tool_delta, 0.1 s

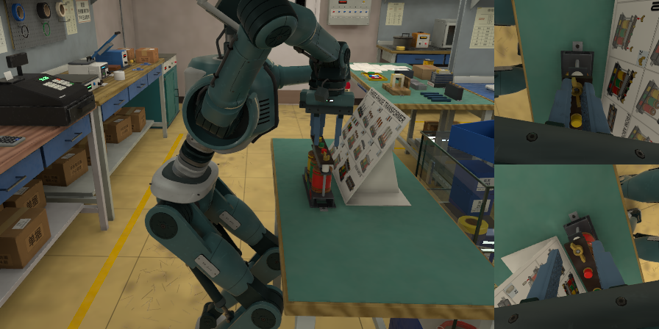R 200 332 986, 0 100 0, -98 0 20, 38. L 212 375 1200, -1 100 0, 97 1 -23, 13. Base. Camera 525, 0 37 93, 100 0 0

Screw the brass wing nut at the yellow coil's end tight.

R533502471500500486500 L499499500501500500495
